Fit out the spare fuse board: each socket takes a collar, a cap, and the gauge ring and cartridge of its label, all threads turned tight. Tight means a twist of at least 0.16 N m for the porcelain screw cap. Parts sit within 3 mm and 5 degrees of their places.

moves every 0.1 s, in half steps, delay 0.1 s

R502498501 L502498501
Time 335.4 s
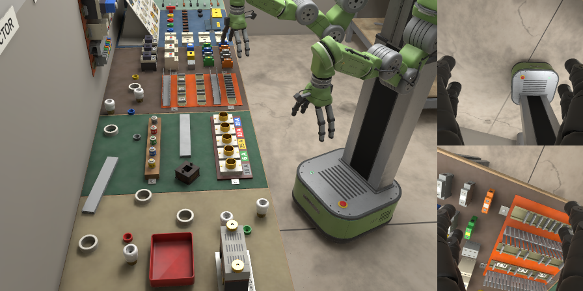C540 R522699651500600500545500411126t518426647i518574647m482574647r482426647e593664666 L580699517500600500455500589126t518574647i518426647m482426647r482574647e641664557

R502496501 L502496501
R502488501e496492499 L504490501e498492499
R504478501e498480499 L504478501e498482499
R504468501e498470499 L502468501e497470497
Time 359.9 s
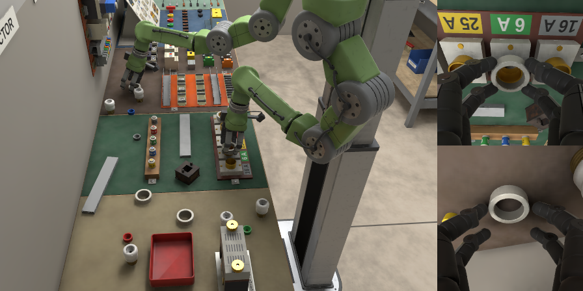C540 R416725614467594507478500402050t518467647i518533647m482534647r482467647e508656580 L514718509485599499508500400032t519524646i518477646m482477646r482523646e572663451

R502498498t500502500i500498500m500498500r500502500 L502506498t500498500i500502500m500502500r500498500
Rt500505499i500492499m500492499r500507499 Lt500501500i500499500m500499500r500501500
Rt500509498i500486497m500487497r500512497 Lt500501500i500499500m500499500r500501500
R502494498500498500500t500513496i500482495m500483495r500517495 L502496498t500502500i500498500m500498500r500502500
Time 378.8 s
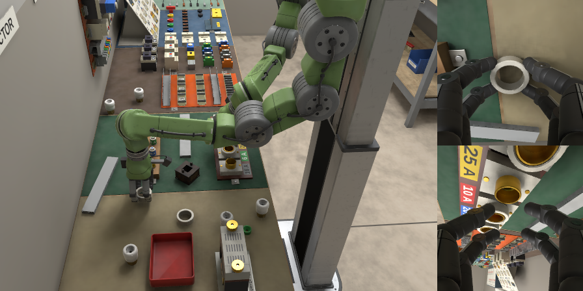C540 R508709528478586546414505449035t518474647i518526647m482524646r482476646e558653568 L450721462500600500495500400029t519522647i518477647m482477646r482523646e528658463

R412486550491478483500e509538489 L550442550500532500500e543484513
R406494551491478485500r500499500 L567468567500532500500e557488516
R402496551491478487500m500501500 L575488574500532498500
R402498551491476487500 L577498574500532498500
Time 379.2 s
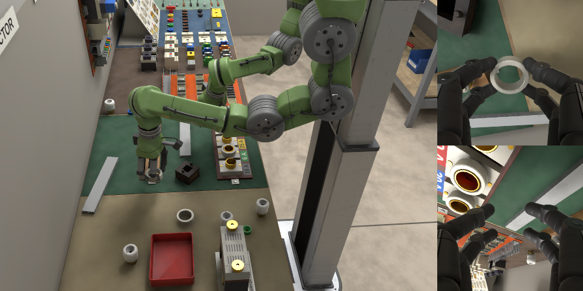C540 R489707538483592536424511436036t518474647i518526647m482525646r482475646e557660564 L461711474499600500472500404029t519522647i518477647m482477646r482523646e539657466

R402498551491476487500 L577500576500532498500
R404498551491476489500 L577500576500532498500
R404498551491476489500 L577500576500532500500
R404498551489476491500 L579500576502532498500
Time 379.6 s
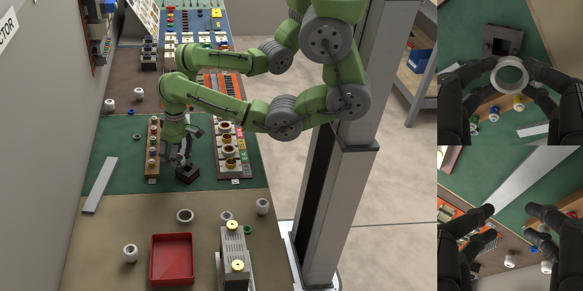C540 R468707549487596526437513423036t518474647i518526647m482526646r482474646e545662559 L477710490500600499450499413029t519522647i518477647m482477646r482523646e551658467

R404498551489476491500 L579500574502532498500
R404498551489476491500 L579500576502532498500
R402498551489476491500 L577500576500532498500
R402502551489476491500 L577500576500534498500
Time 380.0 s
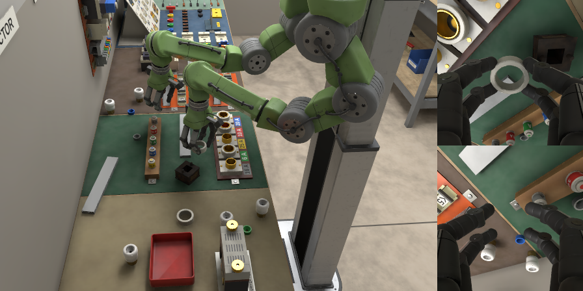C540 R448707560491598516453510412036t518474647i518526647m482526646r482474646e525660559 L493710506500600500431499428029t519522647i518477647m482477646r482523646e558658465

R410516548488476493500 L577502574502532498500
R421532542486476495500 L575504570502532498500
R450544528486476495500 L560510557502532500500
R477544512488478495500 L541514539502530500500
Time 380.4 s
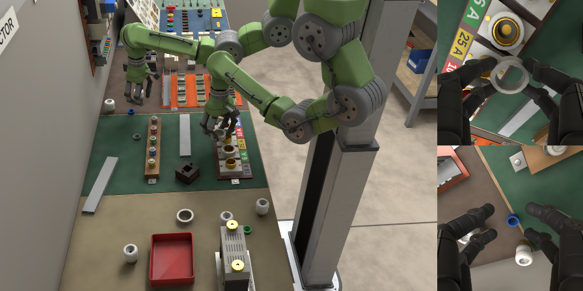C540 R429712569496600505469504405036t518474647i518526647m482526646r482474646e508655564 L508711521500600499415499447029t519522647i518477647m482477646r482523646e560659465

R494528502492486497500 L523510520502520498500
R500508498
L504500498
hold
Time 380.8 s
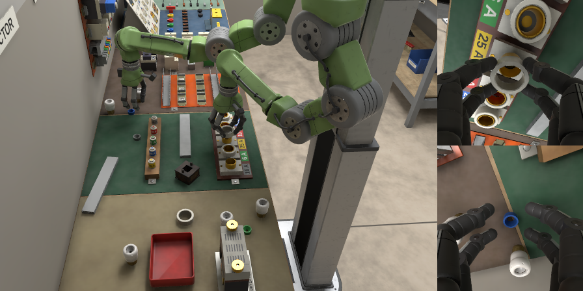C540 R428717570498600500478500403036t518474647i518526647m482526646r482474646e506655565 L512713525500600500410500457029t519522647i518477647m482477646r482523646e560659465

hold
hold
R498516500 L500502498
R496532500500498500500t500502500i500498500m500498500r500502500 L500508496
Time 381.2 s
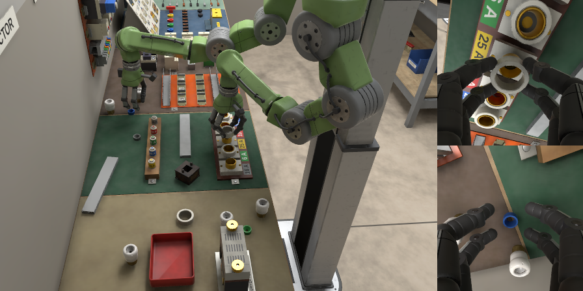C540 R427718570498600500478500403036t518474647i518526647m482526646r482474646e506655565 L512713525500600500410500457029t519522647i518477647m482477646r482523646e560659465

R498536500t500504499i500495499m500496499r500504499 L502512496
R498530500t500503500i500498500m500498500r500502500 L502512498
R500524498t500506500i500495500m500496500r500504500 L502516500
R502514498i500496500 L502520500e500502500
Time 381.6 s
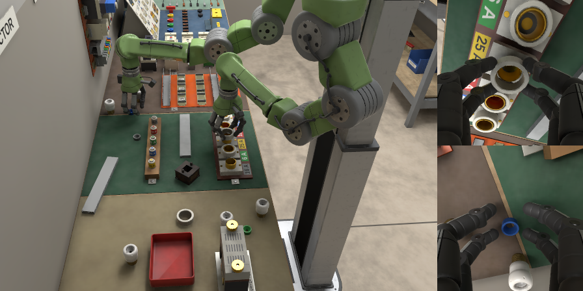C540 R426725570498600500478500402030t518477647i518523646m482523646r482477646e505656565 L512716524500600500410500457029t519522647i518477647m482477646r482523646e560661465

R502506498t500504500i500495500m500496500r500504500 L502518500e500500500
Rm500496500r500504500 L504514498t499491497i501513496m501513496r501489497
Rt500504499i500496499m500496499r500504499 Lt500497499i500505499m500504499r500496499
R502494500t500508497i500490497m500490497r500510497 Lt500501500i500499500m500499500r500501500
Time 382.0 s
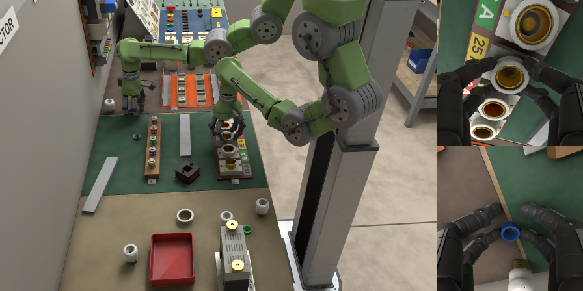C540 R426727570498600500478500402020t518482647i518518646m482520646r482480646e505656565 L512719524500600500410500457030t519522647i518477647m482477646r482523646e561661465

R504480500502498500500t500511495i500486494m500485494r500515494 Lt500501500i500499500m500499500r500501500
R506460498502494500500t500497501i500502501m500498501r500502501 L502496500t500501500i500498500m500498500r500502500
R523438492500492500500 L502484500t500502500i500498500m500498500r500502500
R545428485500492500500m500498501 L500470494500496500500t500502500i500498500m500498500r500502500
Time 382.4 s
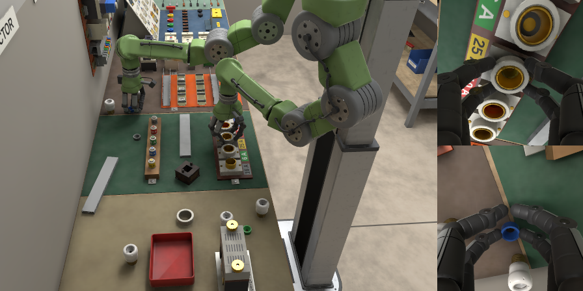C540 R427721570498600501481500402007t518488645i518511644m482519647r482481647e507656565 L512719525500600500410500457034t519524647i518474647m482474646r482525646e561660465

R570444477500492500500 L490462471500484502500t500508500i500493500m500492500r500508500
R590470471500492500500r500503499e579528490 L478464444500472500500m500494500r500506500
R603490465500492498500m500496499 L466478421500466500500r500505500
R605498466498492498500r500504499 L459492409498464500500
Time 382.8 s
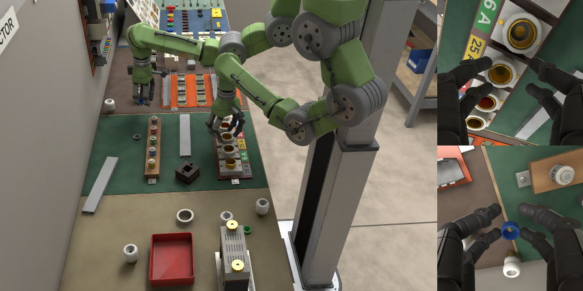C540 R443711565496600501487500401018t518483647i518517646m482519648r482481647e524661562 L508712517500600501417501444048t519532647i518468647m482468646r482531646e563658462

R603500469498492498500r500504499 L455500402498464500500
R604500474500492498500m500495498 L453500402498464500500r500501500
R606502478500492498500r500505498 L455500402498464502500
R606502482500492498500 L457500403498464502500
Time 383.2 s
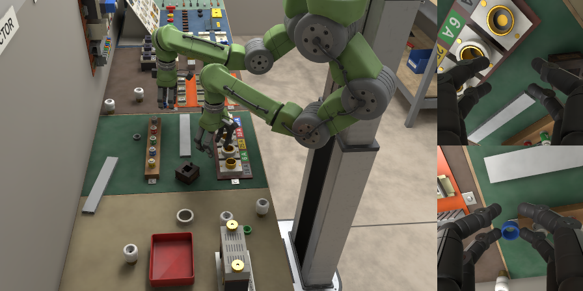C540 R465711559496600501493500400018t518483647i518517646m482519647r482481647e545663561 L499711496501600501435501424050t519533647i518467647m482467646r482532646e567658461

R607502486500492498500 L457500403498464502500
R609500490498492498500m500495498r500505498 L455500402498464500500
R609502496498490496500 L455500402498464500500e475496508
R608502500500492496500m500494498r500506498e601490511 L455500402498466502500e468494506
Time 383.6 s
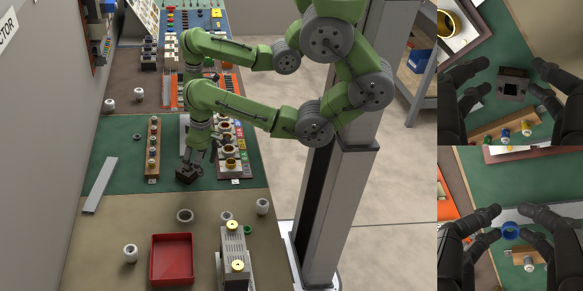C540 R487711556496600500499500400018t518483647i518517646m482519647r482481647e568662563 L489711475501600501457501410050t519533647i518467647m482467646r482533646e563658463

R606504500500492498500e603494512 L457500403496466502500e482496503
R602506501500492498500 L461500401496464500500
R582508502500492498500 L477500398498464500500
R556512500500492498500m500493498r500507498 L493506403498464500500
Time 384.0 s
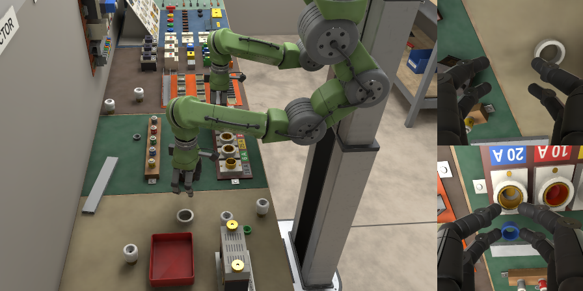C540 R509712557497600500505500400018t518483647i518517646m482519647r482481647e588659566 L481711454501600501482501402050t519533647i518467647m482467646r482533646e556657462

R528510500 L503522432498464500500
Re506524498 L504534466498466500500
L503526488498480502500
Rr500508498e498522498
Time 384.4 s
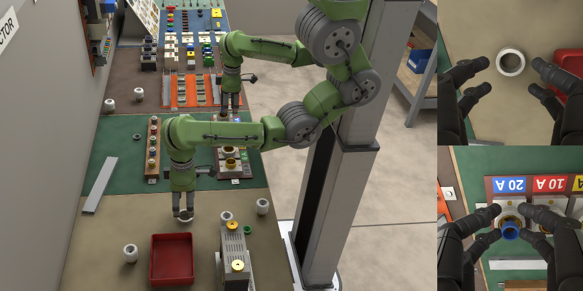C540 R514713557497600500508500400018t518483647i518517646m482519647r482481647e591659566 L481716442501600501507500400050t519533647i518467647m482467646r482533646e555660461

Rm500492498e500520498
Re500514498 L502498502500500500500
hold
Rr500508498
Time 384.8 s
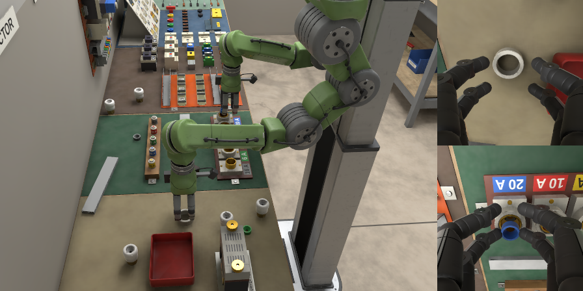C540 R514713557498600500508500400018t518483647i518517646m482519647r482481647e591661566 L481717442500600500508500400050t519533647i518467647m482467646r482533646e555660461

hold
Rr500509498
Rm500491498r500509497 L500500500
hold
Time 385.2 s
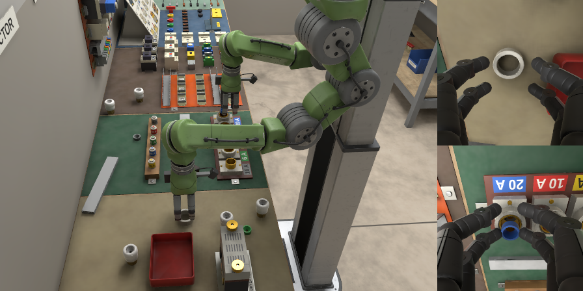C540 R514713557498600500508500400018t518483647i518517646m482519647r482482647e591661566 L481717442500600500508500400050t519533647i518467647m482467646r482533646e555660461

Rm500491497 L500500500
R502500500
Rm500490497r500509497
Rm500490497
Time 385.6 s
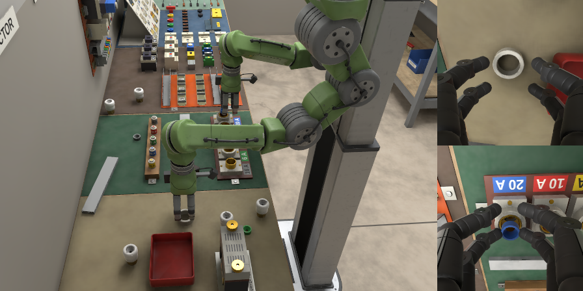C540 R514713557498600500508500400018t518483647i518517646m482518647r482482647e591661566 L481717442500600500508500400050t519533647i518467647m482467646r482533646e555660461

L500500500
R500504500m500490496 L500512502
R498508500 L502528504
R498508500r500510496 L502536504
R500508500 L502536502t499498499i500502499m500501500r500499500
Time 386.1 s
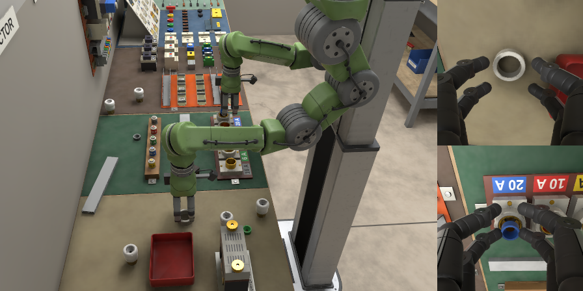C540 R514714557498600500508500400018t518483647i518517646m482518647r482482647e591661566 L481721442500600500508500400050t519533647i518467647m482467646r482533646e555662462

R502508500 L502528500t499492499i500508499m500507500r500493500
R502506500t500498500i500502500m500491496r500508496 L500518500t500488500i500512500m500512500r500489500
Rt500493500i500508500m500497497r500502497e500518496 L500508502m500511500r500489500
Rt500492500i500509500m500500497r500499497e500518496 L502504500t500498499i500504499m500504499r500496499
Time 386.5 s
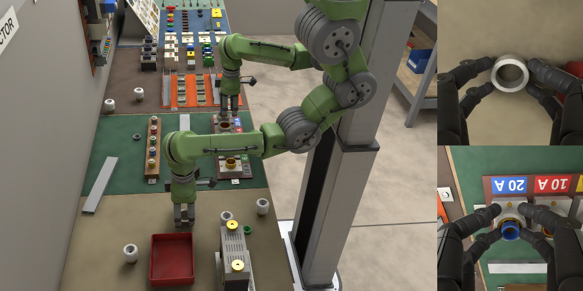C540 R514716557498600500508500400020t518481647i518518646m482518646r482481646e591662566 L481726442500600500508500400033t518524647i518475647m482475647r482526646e555663462

R500500500m500502498r500498498 Lt500496498i500507497m500507497r500493498
Rm500503499r500498499 Lt500492496i500513495m500513495r500488495
Ri500501500m500503500r500497500 Lt500494498i500508497m500509497r500491497
R500498500t500502500i500499500m500503502r500498502 L500498500500498500500t500495499i500507498m500507498r500492498
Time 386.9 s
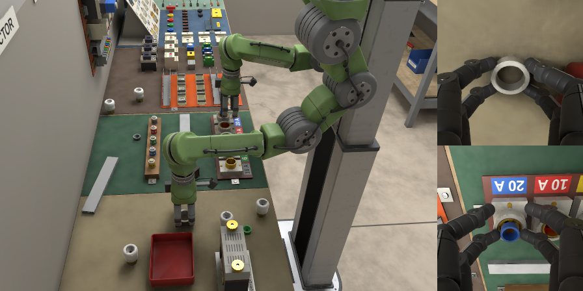C540 R514716557498600500508500400036t518474647i518526646m482521644r482479644e591663566 L481727442500600500508500400030t519523646i518477645m482477645r482524645e555663462

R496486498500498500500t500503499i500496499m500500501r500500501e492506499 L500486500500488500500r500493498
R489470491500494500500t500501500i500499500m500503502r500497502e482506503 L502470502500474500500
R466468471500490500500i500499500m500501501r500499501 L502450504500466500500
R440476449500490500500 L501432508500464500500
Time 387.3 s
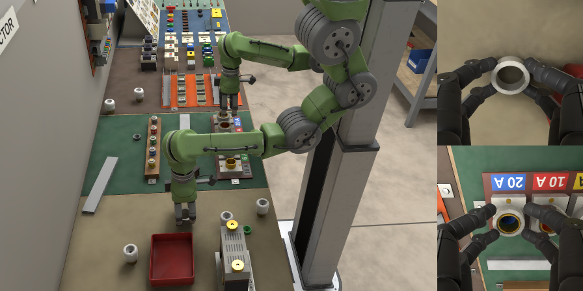C540 R512712555498600500511500401032t518476646i518524646m482523646r482477646e586664568 L481722443500600500520500402030t519523646i518477645m482477645r482524646e556662462

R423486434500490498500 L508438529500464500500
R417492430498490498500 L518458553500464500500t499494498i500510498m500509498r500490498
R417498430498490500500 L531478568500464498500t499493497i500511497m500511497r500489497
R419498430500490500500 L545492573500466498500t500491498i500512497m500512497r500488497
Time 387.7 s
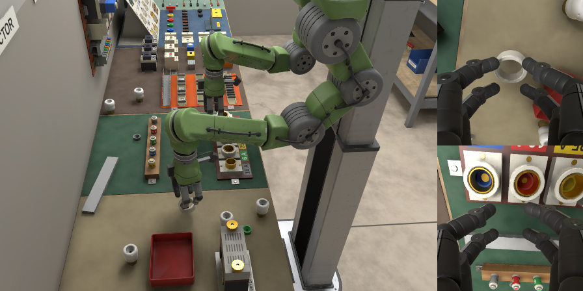C540 R495710541499600500518500402032t518476647i518524646m482524646r482476646e563666565 L484711451499600500546500411019t518518644i518484644m482483644r482517644e560660463

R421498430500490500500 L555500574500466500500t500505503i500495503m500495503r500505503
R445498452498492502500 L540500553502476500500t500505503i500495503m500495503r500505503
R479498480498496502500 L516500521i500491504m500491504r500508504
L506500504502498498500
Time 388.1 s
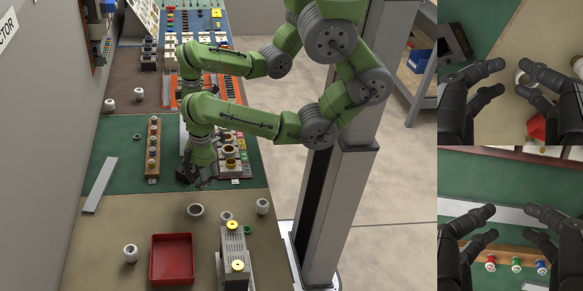C540 R481710529499600500525500403032t518476647i518524646m482524646r482476646e550666560 L492710463499600499563500422020t518520646i518484646m482483646r482517645e568661463

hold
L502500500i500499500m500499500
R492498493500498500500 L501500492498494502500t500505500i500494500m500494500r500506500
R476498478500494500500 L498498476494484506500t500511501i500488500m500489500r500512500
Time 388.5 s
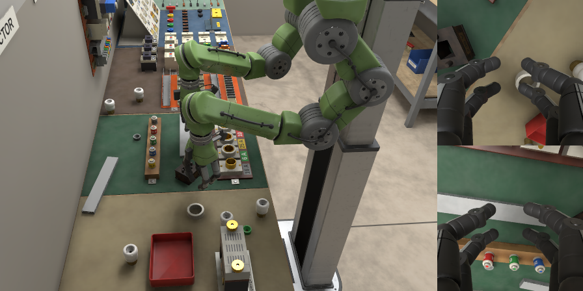C540 R481709529499600500525500403032t518476647i518524646m482524646r482476646e549666559 L492711463500600500564500423024t518520646i518480647m482480647r482519647e568661463

R455500461500492500500 L491504455489476509500t500512500i500487500m500488500r500513500
R436500445500492500500 L487512435489474509500
R423498434500492500500 L489520437491474509500
R419498432500492500500 L493528459491474509500
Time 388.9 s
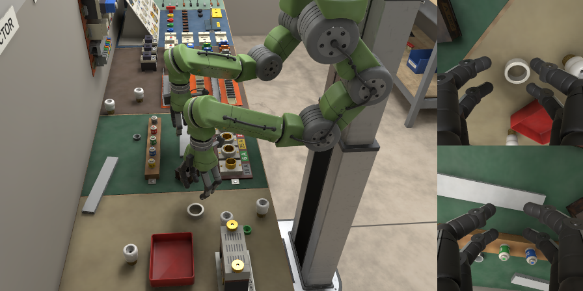C540 R470709519500600500530500405032t518476647i518524646m482524646r482476646e534664552 L490712452495600493576499435049t518533646i518468647m482468647r482532647e569664464

R430498439498492500500 L497524482491480507500
R447496454498490502500 L500510496
R470496474 L504500500498498502500
R489498491
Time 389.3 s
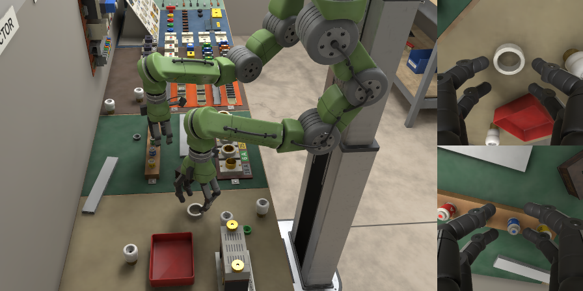C540 R456709507501600500536500407032t518476647i518524646m482524646r482476646e522661544 L489716448492599488583500444051t518533646i518467647m482467647r482533647e570665464

R500498500
hold
hold
R502516500500498500500 L498518502
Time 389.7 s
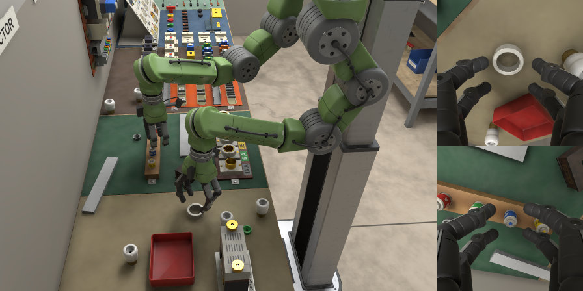C540 R455709507500600500537500407032t518476647i518524646m482524646r482476646e522661544 L489716448492599488583500444051t518533646i518467647m482467647r482533647e570665464

R502530500t500502500i500498500m500498500r500502500 L496534504
R502536502t500503499i500496499m500496499r500504499 L498538502
R502530502t500502500i500499500m500499500r500501500 L500534502500500502500t500498500i500503500m500503500r500497500
R502522502t500505500i500496500m500496500r500504500 L502524500t500492500i500509500m500509500r500491500
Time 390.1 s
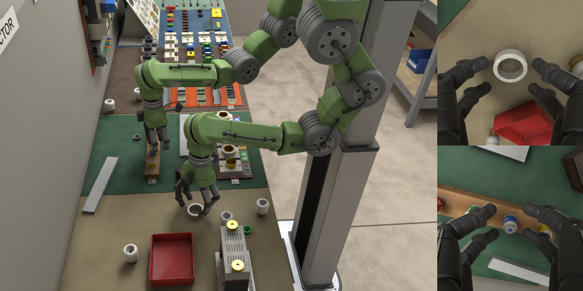C540 R455716507500600500538500407028t518478646i518522646m482522646r482478646e522663544 L488723448492599488583500444051t518533646i518467647m482467647r482533647e570668464

R502514500i500497501r500503501 L502514502t500488500i500512500m500512500r500488500
R502506500t500505500i500496500m500496500r500504500 L502506502t500495500i500505499m500504499r500496499
Ri500496500m500496500r500504500 L502502500t500496499i500507498m500507498r500493498
R502500502t500503499i500495499m500496499r500505499 Lt500493498i500512496m500512496r500487496
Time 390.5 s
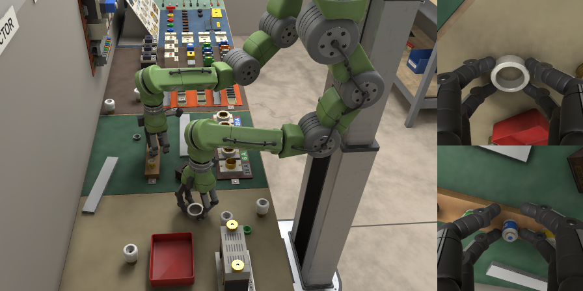C540 R455718507500600500537500407020t518483646i518519646m482518646r482482646e522663544 L488726448491599488583500444035t518525647i518474647m482475647r482526647e570668464

R502498502t500507498i500490497m500490497r500510497 Lt500489497i500517495m500517495r500483495
R502484502t500510496i500485494m500484494r500516494 Lt500490497m500515495
R504466502500502500500 L502496502r500484495
R513444509500504500500t500495502i500506503m500499501r500501500 L502482502500496500500
